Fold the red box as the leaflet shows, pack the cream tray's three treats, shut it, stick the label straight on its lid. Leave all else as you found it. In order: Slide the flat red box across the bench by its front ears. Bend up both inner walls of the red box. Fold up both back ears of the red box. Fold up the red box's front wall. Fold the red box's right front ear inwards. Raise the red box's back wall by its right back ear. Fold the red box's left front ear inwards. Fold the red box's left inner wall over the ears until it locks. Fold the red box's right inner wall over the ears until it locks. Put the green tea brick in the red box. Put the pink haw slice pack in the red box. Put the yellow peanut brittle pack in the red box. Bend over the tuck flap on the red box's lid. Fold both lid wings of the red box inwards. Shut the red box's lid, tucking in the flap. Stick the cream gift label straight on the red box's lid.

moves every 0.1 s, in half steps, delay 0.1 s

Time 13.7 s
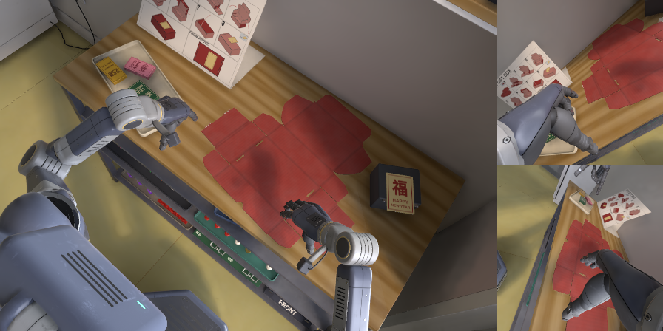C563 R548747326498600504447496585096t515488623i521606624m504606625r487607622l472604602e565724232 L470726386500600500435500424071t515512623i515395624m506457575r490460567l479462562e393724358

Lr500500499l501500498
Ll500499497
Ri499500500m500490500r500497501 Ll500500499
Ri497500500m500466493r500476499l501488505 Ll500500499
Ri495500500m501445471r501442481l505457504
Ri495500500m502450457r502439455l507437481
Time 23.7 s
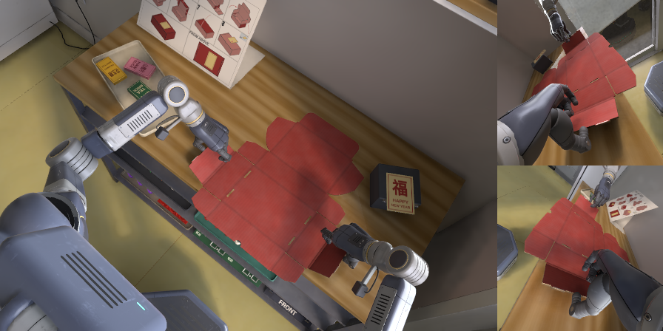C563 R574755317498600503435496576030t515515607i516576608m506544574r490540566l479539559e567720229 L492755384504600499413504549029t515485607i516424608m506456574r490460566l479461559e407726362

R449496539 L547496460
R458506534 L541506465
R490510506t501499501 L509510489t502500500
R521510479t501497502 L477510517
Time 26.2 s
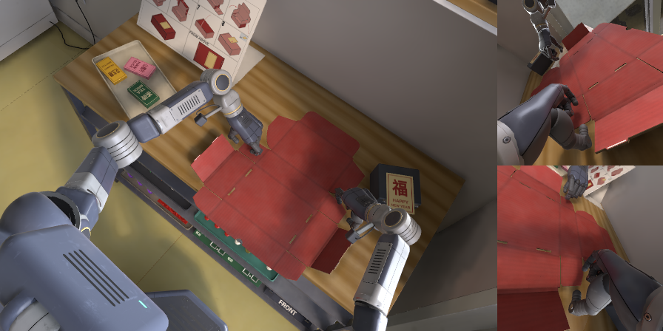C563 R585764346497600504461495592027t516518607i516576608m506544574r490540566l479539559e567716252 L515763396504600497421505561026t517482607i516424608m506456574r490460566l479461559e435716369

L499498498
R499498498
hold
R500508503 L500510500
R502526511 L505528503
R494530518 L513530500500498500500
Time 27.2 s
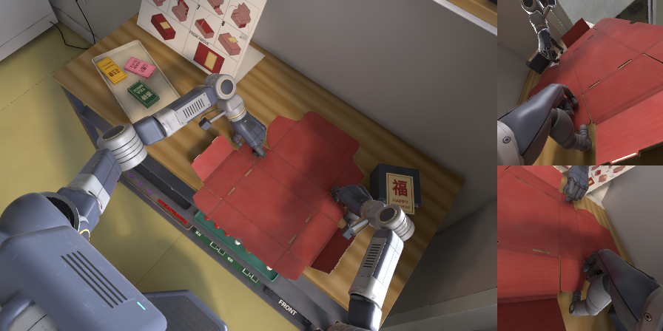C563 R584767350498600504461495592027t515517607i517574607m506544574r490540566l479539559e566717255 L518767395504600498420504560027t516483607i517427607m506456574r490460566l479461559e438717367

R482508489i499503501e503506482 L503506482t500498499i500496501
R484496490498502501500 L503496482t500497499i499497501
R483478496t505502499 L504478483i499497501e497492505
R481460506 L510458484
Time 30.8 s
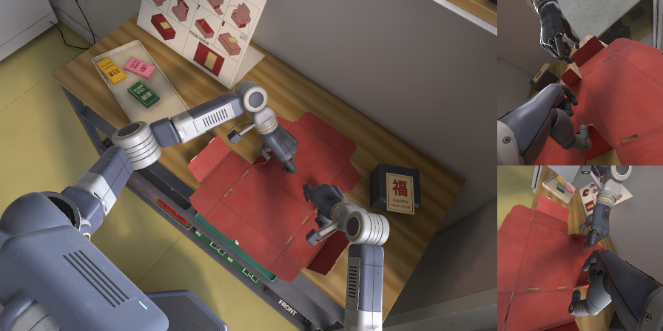C563 R556744337498600506462494592028t516517607i516576608m506544574r490540566l479539559e570715237 L536751378504600497421505562027t516483607i516424608m506456574r490460566l479461559e446712367

R403512446528488505500e448574424 L461482457503488503500
R400514451531488505500e432580427 L468496420501482504500
R400516451534488505500e415580428 L470500407501480504500
R401518453532488504500e401574427 L473518420503484503500
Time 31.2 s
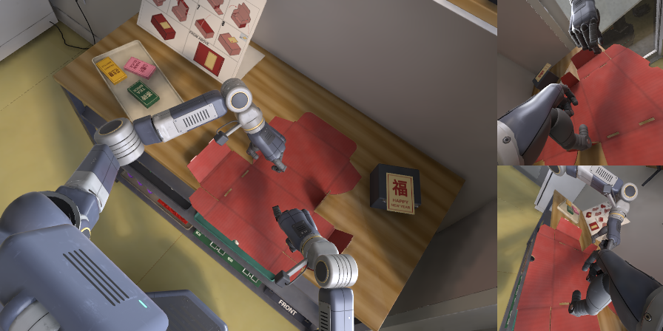C563 R536746326494597525456475586028t516517607i516576608m506544574r490540566l479539559e559731220 L527746372502600499417503555027t516482607i516424608m506456574r490460566l479461559e435715369

R403516454531488505500e391560428 L482546445501490502500
R423510466525490505500 L491570468500494503500
R463504484 L495582485
R490504495501498502500 L497574497
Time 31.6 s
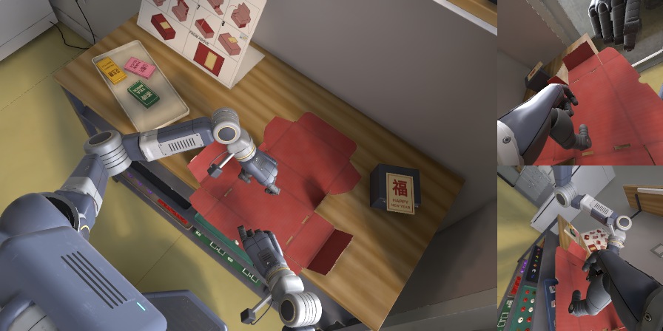C563 R516748317488588547450454574028t516517607i516576608m506544574r490540566l479539559e537743204 L523755359500600500412500547027t516482607i516424608m506456574r490460566l479461559e428724365

L500550500
L500530500
L499524498
L496526498
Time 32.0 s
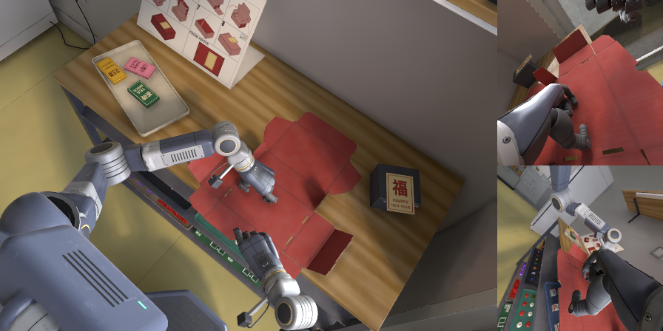C563 R514749317487587547450453573028t516517607i516576608m506544574r490540566l479539559e536744203 L524767358500600500412500547027t516482607i516424607m506456574r490460566l479461559e427729362

hold
Li500501501
hold
hold
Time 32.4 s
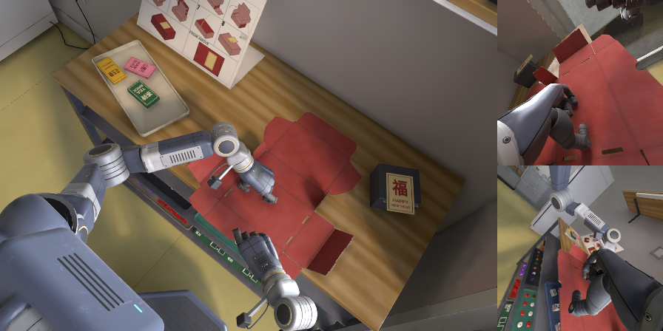C563 R514749317487587547450453573028t516517607i516576608m506544574r490540566l479539559e536743204 L523767359501600500412500547026t516481606i516423607m506456574r490460566l479461559e427729361

Lt500501501i500502502
hold
R504500502
Lt500501501
R503500503 Li500502502
Lt500501501
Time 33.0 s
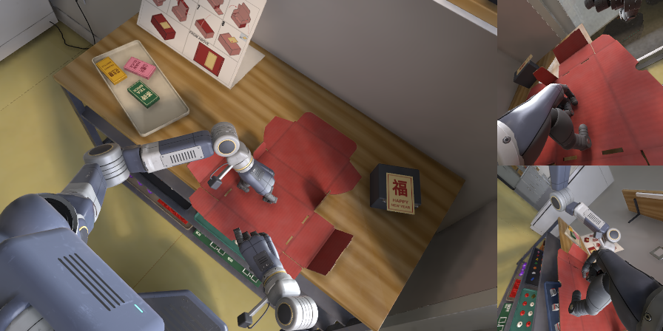C563 R515749317487587547450453573028t516517607i516576608m506544574r490540566l479539559e536744204 L523767359501600500412500547026t516482606i516424607m506456574r490460566l479461559e427729361

hold
R500500500
Rt500499503i500503505m500500503
Rt502493511i501511513m499502519 Li500502503
Rt500482516i501522516m498523541
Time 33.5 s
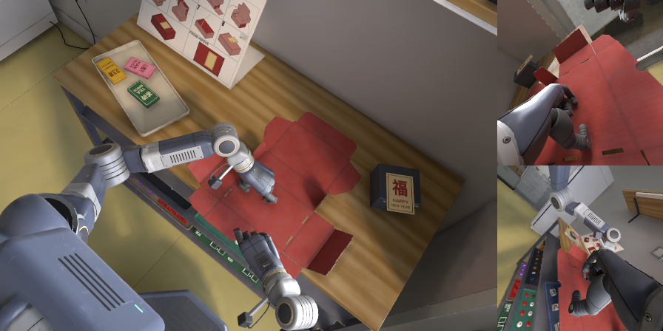C563 R515749317487587547450453573029t516517608i516578611m506544576r490540566l479539559e536744204 L523767358501600500412500547027t516482606i516424607m506456574r490460566l479461559e427729361

Rt499475513i506524511m499547545
Rt499479506i506517503m501559530 Li500501502
Rt500487501i506506500m502535511
Rt499495500i503502500m501522501
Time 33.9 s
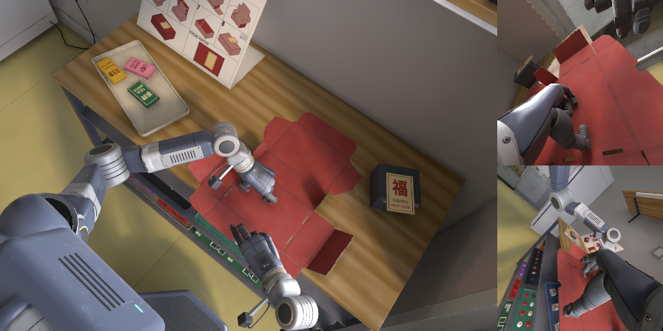C563 R515749317487587547450453573093t516491624i521604625m505594626r490540566l479539559e536744204 L524767358501600500412501547027t516483607i516425607m506456574r490460566l479461559e427729361

hold
R500504500t499503501i501497501m500500499
R503532495503498497500t499504501i500498501m500497500 Li500500502
R508564491505496496500t500514504i500494502m500491501r500500498l500500499
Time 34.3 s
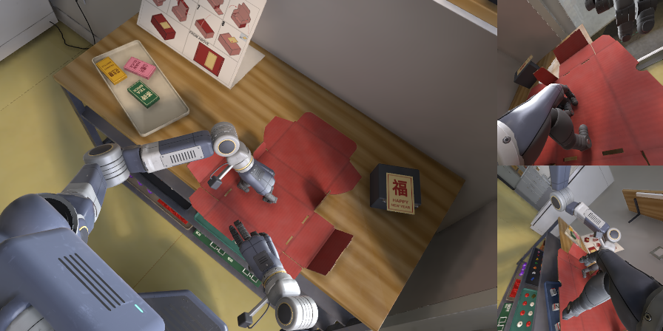C563 R515750317487587547450453573096t515489624i524603625m506603625r490540566l479539559e536744204 L524767358501600500412501547027t516482607i516424607m506456574r490460566l479461559e427729361

R509574495505498496500t500503501i500499500m500499500r499500500l500500501
R507568502t500513502i500496501m500493500r500500499l500500499e494496487
R509534511500500500500t500496499i500502499m500502499r500500501l500500501e510498505
R514498517t500502500i500501500m500498500l501500500
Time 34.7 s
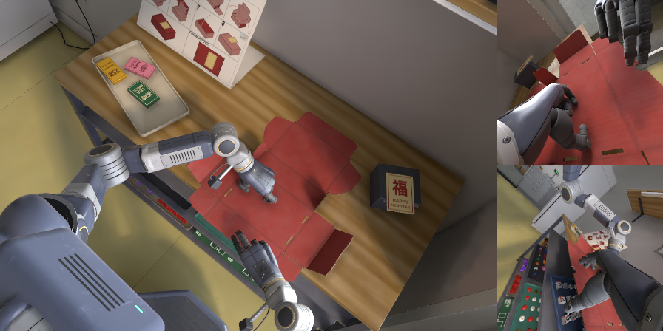C563 R516764316489586549448453571083t515500626i524599626m506597625r490540565l479539559e532743198 L524767358501600500412501547027t516482606i516424607m506456574r490460566l479461559e427729361

R513468518t500493498i500502499m500504500l500500501
R509454513
R512446514t497496499
R517448520i500504499
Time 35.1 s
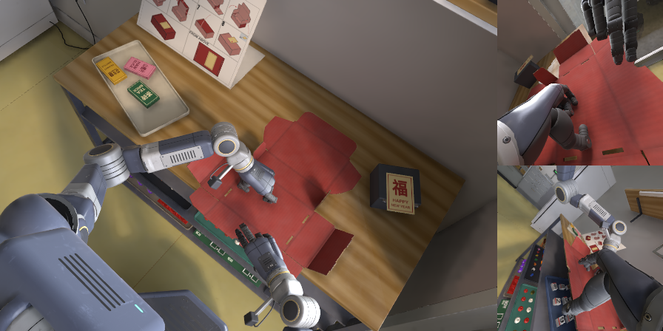C563 R519757319488586549448453571090t519493624i523597627m506600625r490540566l478539560e536743202 L524767359501600500412501547027t516482606i516424607m506456574r490460566l479461559e427729361

R522452526498500501500t494500500i501506498
R527458532498498504500i501505498 Li500500503
R537464540498498510500t493503500i500502499
R545472546497498515500t492504501i500503499 L493526498500502503500
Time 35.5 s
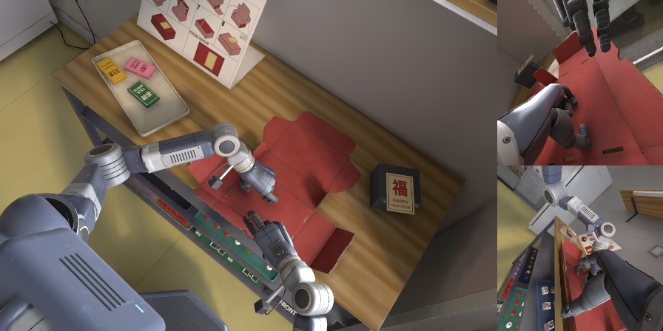C563 R524747325485586548449452571095t519490624i524599626m506600625r490540566l478539560e543742210 L524767359501600500411501547026t516482606i516424607m506456574r490460566l479461559e427729361

R551486554497498521500t491504500
R553502555498498523500t491504500e530486551
R549522551503500516500t491504500e514496541
R542536543507500508500
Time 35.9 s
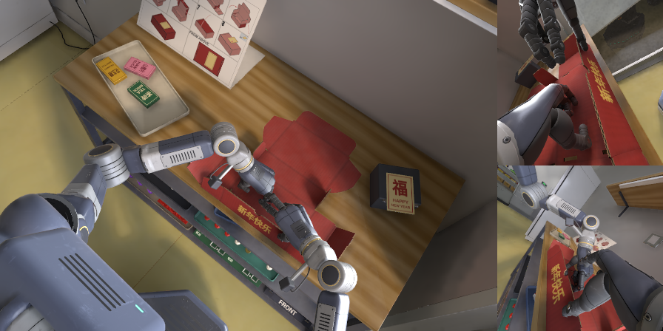C563 R533745336472584546456446572093t517492624i523599626m506600625r490540566l478539560e552738221 L524767359502600500411502546026t517482606i516424607m506456574r490460566l479461559e427730361

R525530526507500502500t492504500
R508514509t491504500
R480496480499500493500
R454478453497500487500
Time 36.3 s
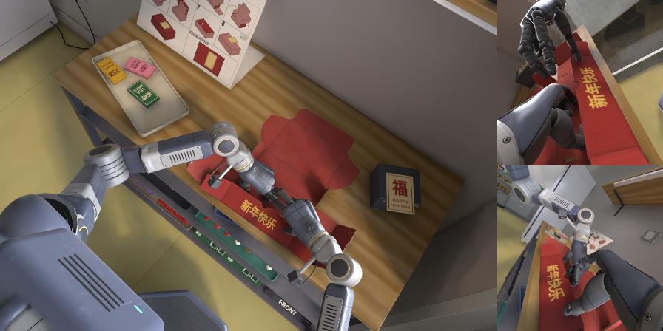C563 R537748339471583548458444571091t515494624i524599626m506600625r490540566l478539560e552739225 L524767359502600500411502546026t516482606i516424607m506456574r490460566l479461559e427730361

R441486432500500482500t495501500e475506437
R444508422503498476500t499500500e455514426
R486516428501496489500t502498500e458510439
R536512438497492508500t506498500
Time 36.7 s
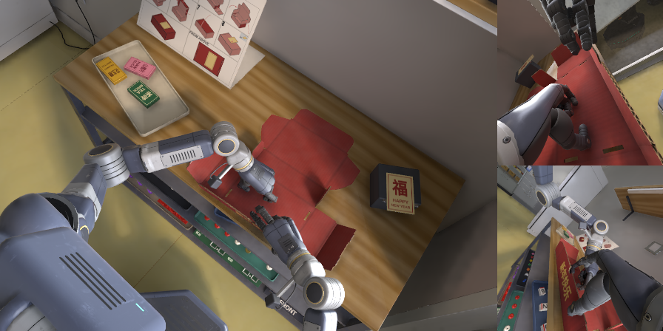C563 R527746325483586548450450571089t508496624i524599626m506600625r490540566l478539560e547741213 L524767359502600500411502546026t516482606i516424608m506456574r490460566l479461559e427730361

R565512441494488518500t506498500
R569510446494488518500
R544506465496494511500t502499500
R515502487498498504500
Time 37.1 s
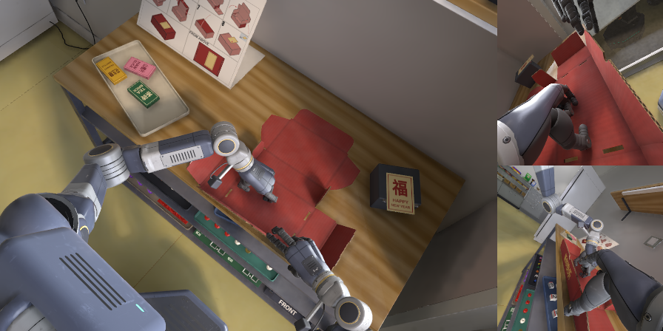C563 R539748313470585544451447569091t514494624i524600626m506600625r490540566l478539560e543740206 L524767359502600500411501546026t516482606i516424607m506456574r490460566l479461559e427730361

hold
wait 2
Lt501502501
R497502500 Li500499502
hold
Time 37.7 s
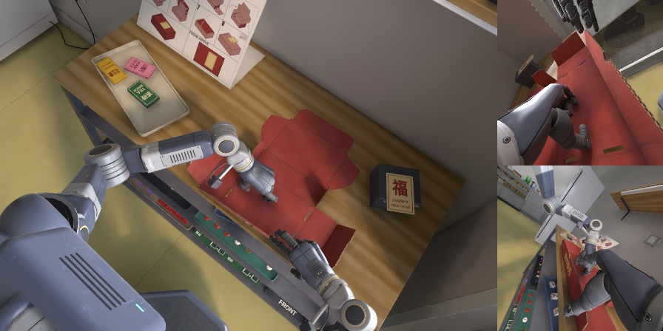C563 R540749312469585543451447569092t515493624i524600626m506600625r490540566l478539560e543740205 L524767359502600500411501546026t516482606i516425608m506456574r490460566l479461559e427730361

R498502501
Li500498502
hold
R501500502t500503500i500501499m500497500
R520498514498494501500t500512500i500493499m500489500e531484518
R541494533501486502500m500488500e559472541
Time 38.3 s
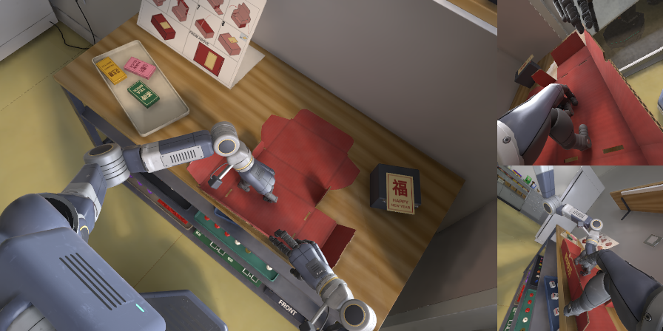C563 R540749312469585543451447569091t515494624i523599626m506600625r490540566l478539560e543740205 L524767359501600500412501547026t516482606i516424607m506456574r490460566l479461559e427729361

R543488547504486502500t500511500m500488500e558472556
R531484555507488505500t500511500i500492499m500488500e545478559
R513490558508490506500t499498500i500489500m500488500
R497498561508490506500t499497500i500488500m500488500 Li500498503
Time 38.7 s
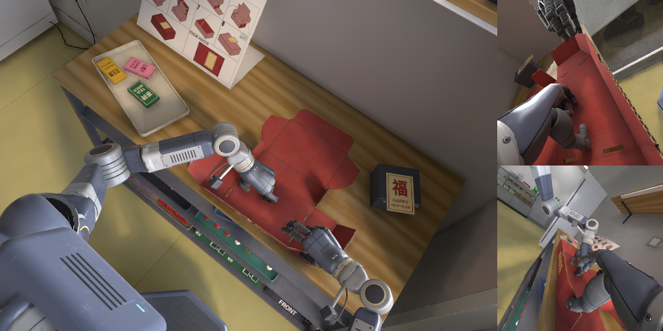C563 R547747321463583542446444563067t516506625i523591625m506585625r490540566l478539560e555734216 L524767359501600500412501547026t516482606i516424607m506456574r490460566l479461559e427729361

R480506557507490505500i500488500m500488500
R467514547507490505500i500488500m500495500 Lt500502501
R453522535505490506500i500488500m500495500
R446528520505490506500t500507500i500499500m500498499l501500499e484518519
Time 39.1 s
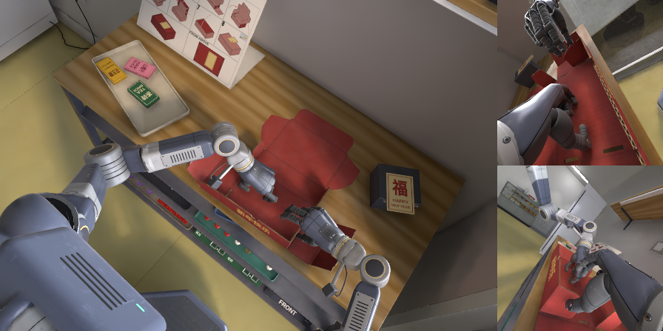C563 R544747333456579543444439555055t515503625i523575626m506571626r490540566l478539560e557734228 L524767359501600500412501547026t516482606i516424607m506456574r490460566l479461559e427729361

R443532501508490506500t500508500r500500498l501500498e477524501
R446532486508492506500t500511500i500501499m500495499
R466522485504494505500t501510500i500497499m500494499r500500497l500500498
R491508492t501510499i500494499l500501498
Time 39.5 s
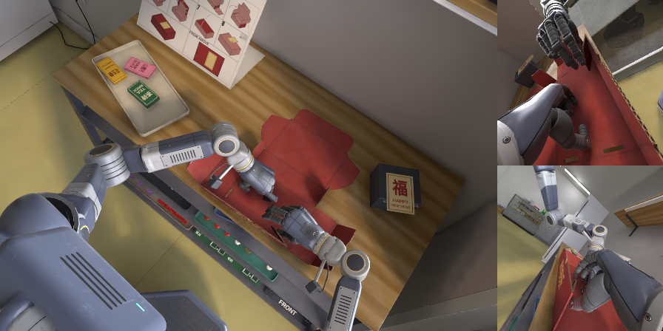C563 R532754334449575543443434548046t515510625i523573625m506568625r490540565l479539558e553739230 L524767359501600500411501547026t516482606i516424607m506456574r490460566l479461559e427730361

R527484503496504498500t501510499i500493499m500497499r500501498 Li500497503
R554460511495508494500t501511498i500493499m500498499r500501498l500501498
R562442505495510494500t501510498i499493499m500498499
R556434492495510494500t501509499e536460490
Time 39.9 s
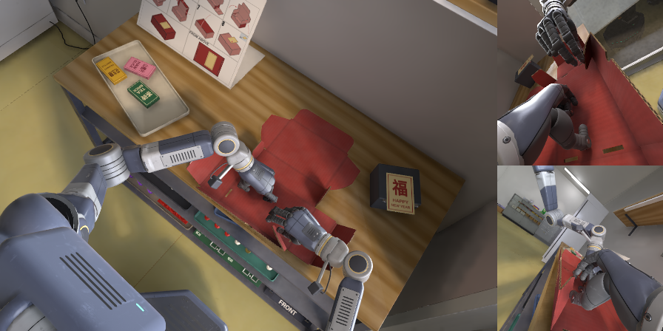C563 R536751334451576543443435550028t515521624i523565624m506563623r490541562l479540556e555737230 L524767359501600500411501547026t516482606i516424607m506456574r490460566l479461559e427730361

R553438488492506491500t500507499m500498500r500500499e539452490
R551448498490504485500t500507499i500498500m500498500r499500498l500500499e542444506 Lt499502501
R556476528486498475500t499496502i501506502m500506502r500499505l500499504e547432539
R559502557482494463500t499495502i501507502e548418575
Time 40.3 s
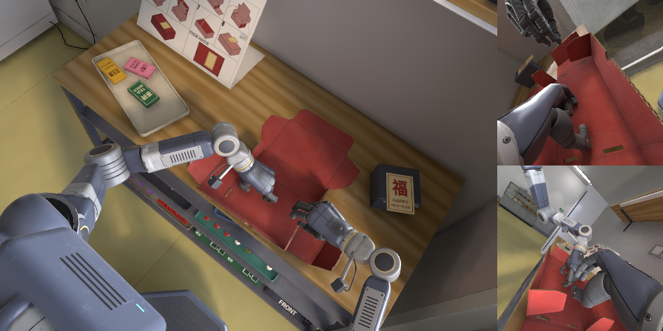C563 R549738333459582540441443557014t516531622i523560623m506560623r490541561l479540555e563727229 L524767359501600500411501547026t516482606i516424607m506456574r490460566l479461559e427729361

R561510574478492459500e536412598
R559512575478492459500e520414607 Li499497503
R559512575479492457500e503416611 L495526497
R558512571480492459500e486422612
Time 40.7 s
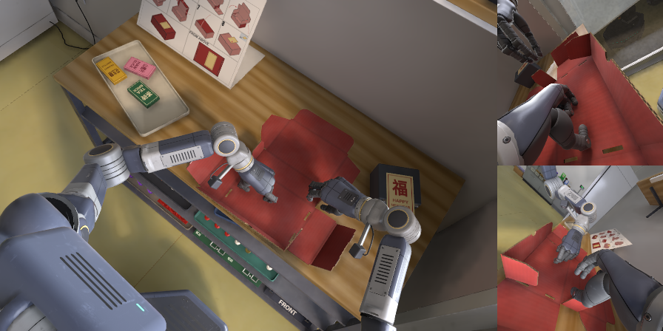C563 R563740346483595525425471559026t515526624i524567625m506567625r490540566l478539559e571708249 L524767359501600500412501547026t515482606i516424607m506456574r490460566l479461559e427729361

R538506547487496472500
Lt500502501
hold
R500502497
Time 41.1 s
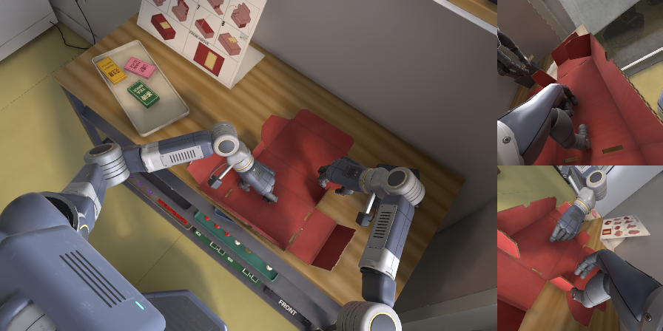C563 R572741356502599514419493558026t515526624i524567625m506567625r490540566l478539559e569697265 L524767359501600500412501547026t515482606i516424607m506456574r490460566l479461559e427729361

R500504500t500503500i500497500m500498500
R500522503t500504500i500495500m500496500
R500540506t500504500i500495500
R500542506t500504500i500495500m500496500
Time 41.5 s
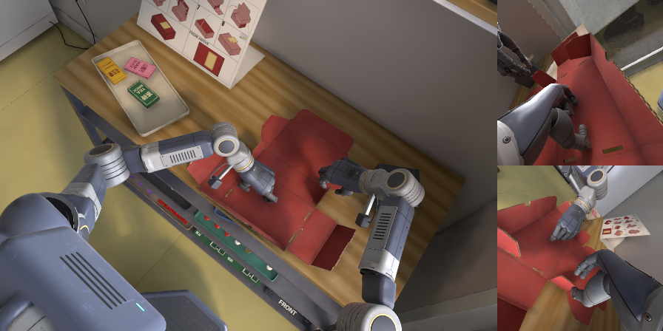C563 R572743356502599515419493559022t515528624i524565625m506565625r490540566l478539559e569698265 L524767359501600500412501547026t515482606i516424607m506456574r490460566l479461559e427730361

R501536504t500503500i500495500m500496500
R501532504t500503500i500495500m501496500 Li499496503
R501530504t500503500i500495500m501496500
R500518503t500503500i500495500m500496500
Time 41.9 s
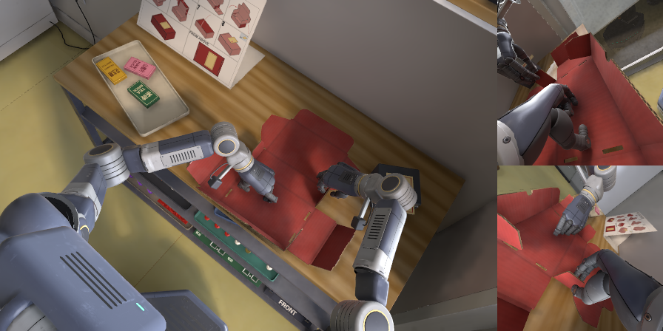C563 R572751357502599515419493559012t515532624i524559626m506560625r490540566l478539559e567702266 L524767359501600500412501547026t515482606i516424607m506456574r490460566l479461559e427729361

Rt500503500i500494500m500496500
R500500500t500504500i500494499m500495500 Li499496504
R499500498502500499500t500504500m500496500
R492494488508498493500t500502500i500499500m500495500
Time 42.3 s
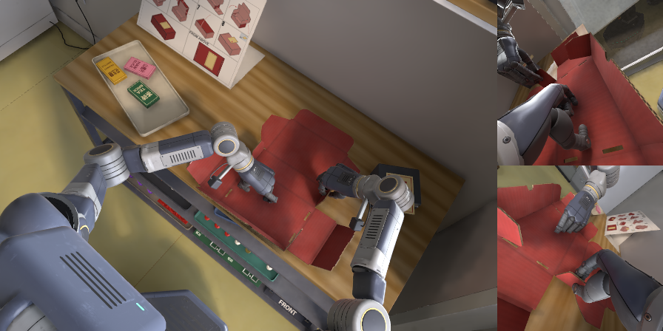C563 R572754357502599515419493559003t515536624i524552626m506555625r490540566l478539559e566703267 L524767359501600500412501547026t515482606i516424607m506456574r490460566l479461559e427730361

R482486476515498487500t500504498i499498499m500499499 Lt501502501
R476484466520498483500t502513495i498493497m499496497r500500498l501500498e525520413
R472488461521498482500t504522491i497488495m499492495r500500497e519520415
R470494462521498482500t504524490i497487494m499491495l501500497e510524420
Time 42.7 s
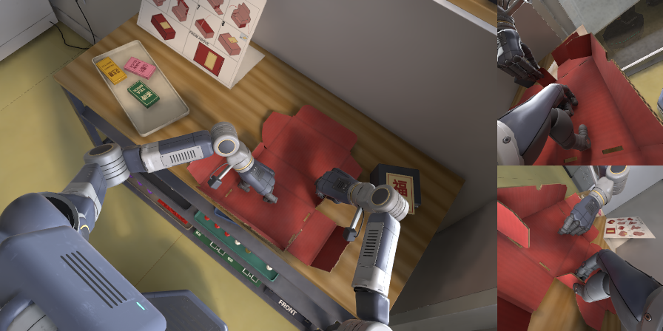C563 R570751354511596525418494557000t514537624i524552625m506552624r490540566l479539559e570706255 L524767358502600500412501547026t515482606i516424608m506456574r490460566l479461559e427730361

R469498464521498482500i496486494r500500497e504526425
R470504465521496482500r500500497l500500498e497530429
R470510465521496482500l500500498e490534433 Lt501502502i498495503
R471520467520498483500r500500497l500500498e484536435
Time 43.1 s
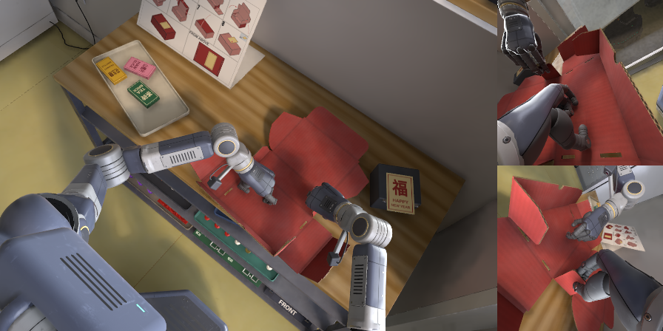C563 R565751346524588540417497555000t515538623i524552626m506550624r491540562l479539556e571712238 L524767358501600500412501548026t515482607i517425608m506456574r490460566l479461559e427730361

R471530467520498483500
R474544470517498483500i496485493r500500497l500501498
R476556475512498487500t504523490i497486494l500501498
R483556483503498492500
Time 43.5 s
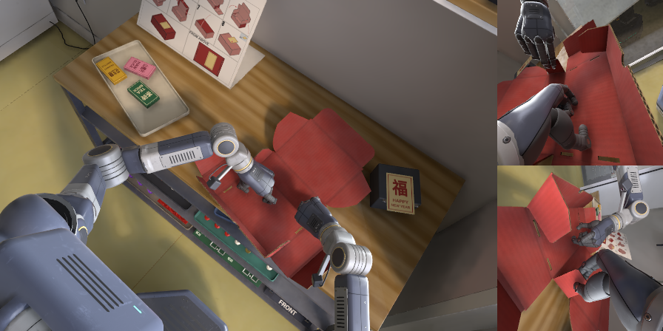C563 R560751341536575556417498555000t513538623i522552625m506550624r491540559l479540554e567720224 L523767358502600500412501548027t516482607i516423608m506456574r490460566l479461559e427730361

Rr499501499l500501498
R500552497
hold
Rt506523491r500501499 L498522504i499497503
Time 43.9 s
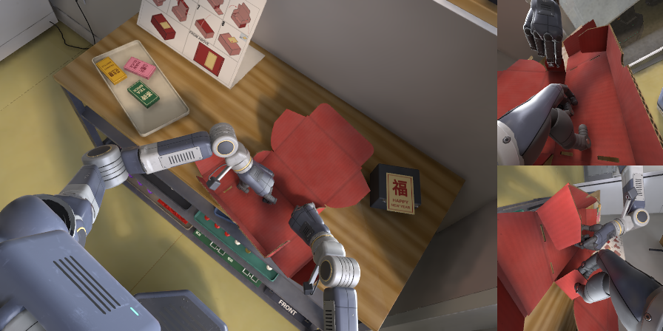C563 R558751339540569560417499556000t511538623i525552625m506550623r490541557l478541551e564723220 L523767358502600500412502547027t515482607i516423608m506456574r490460566l479461559e427730361

L497488503e496488511
L493444498i499498503e497472521
R503552497r500502499l500501500 L490408495t500500499i500501500e498462525
L484400493499500498500i501503498e493464522
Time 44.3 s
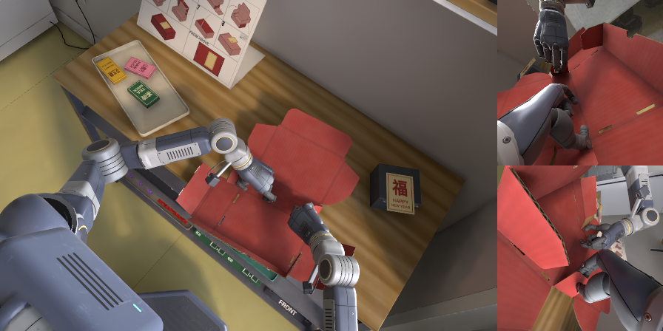C563 R557755339539572558417500555000t509540622i524547624m506555626r490541556l478541551e564724220 L522759358500600500412500547030t516484608i515420610m506456574r490460566l479461559e427727363

Ri498497499m498482490 L459416483493496485500t500499498i501503497e455500499
Rt513520492i500501501m498481490 L428436475485492468500t500499499e411546463
L406456470480488459500i500501499e390580424
Ri499498499m497481489 L399468471479488454500e395594387
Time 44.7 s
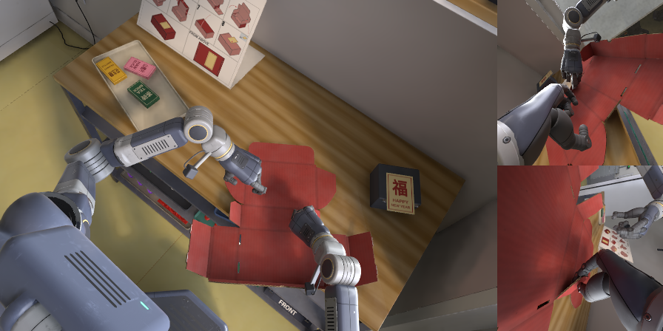C563 R558758339538573557416501555000t506542621i522544623m506558627r490543556l478542551e564724221 L512743354516598493411518543027t516482606i516424608m506456574r490460566l479461559e416728362

L399474471478488453500
L406474470478488456500
Rt515520492m502482490 L442482479487494472500
hold
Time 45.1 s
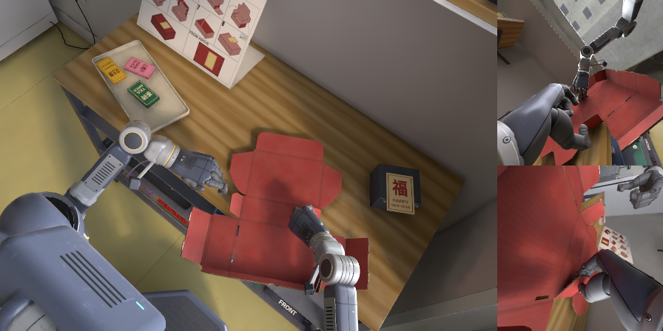C563 R558757339538573557416501555000t505541621i522545623m503557626r490543556l478542551e564724221 L492736347549586483420552529027t516482606i516424607m506456574r490460566l479461559e398748332

L499504498
Rm500481489
L499500498500500500500
Lt501501503i500498505m500500503
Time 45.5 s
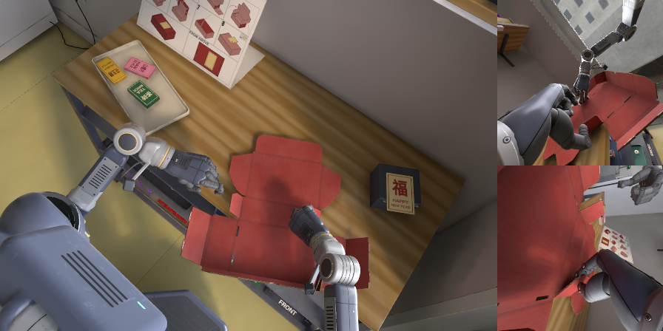C563 R558758339538573557416501555000t507542621i522545623m508557626r490543556l478542551e564724221 L491736347549585482420553529027t516482606i516424607m506456574r490460566l479461559e398750328

Rt512519493m495480488 Lt503508512i501489514m499496521
Lt502518516i501478516m498481540
Lt496526513i506475511m499451545
Lt498521506m501442530
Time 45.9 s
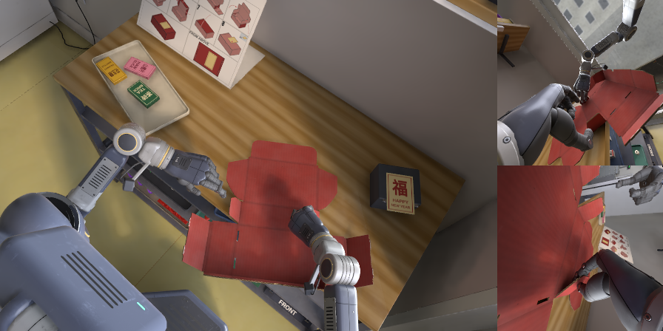C563 R558758339538573557416501555000t507542622i522545623m508557626r490543556l478542551e564724221 L492736347550585482420553529052t518494621i517406623m505448605r490460566l479461559e398750328

Rt514519492i500499499 Li506494500m502460511
Lt500505499i503499500m502479501
hold
Rm497478487
